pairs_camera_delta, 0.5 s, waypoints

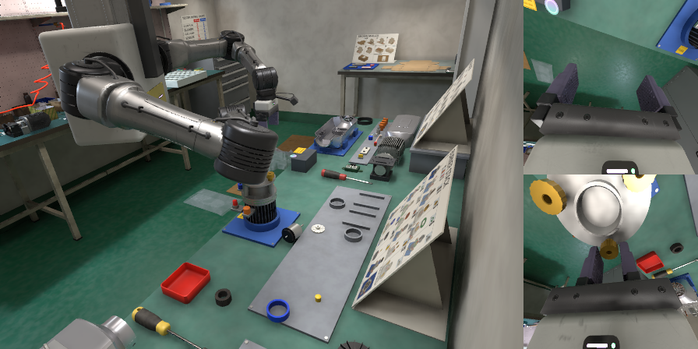R -65 1 997, 8 89 45, 46 37 -81, 29. L 24 -180 1247, 8 89 45, -40 44 -80, 94. Base. Camera 637, -8 -89 -45

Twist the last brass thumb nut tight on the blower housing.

R: position x=-10 y=+4 z=-8 rotation rx=-0.2 ry=-1.8 rz=-0.9 grip=-3 | L: position x=+0 y=+0 z=+0 rotation rx=-0.4 ry=-0.4 rz=-0.2 | base forward=+0 left=+0 turn_left=+0.0
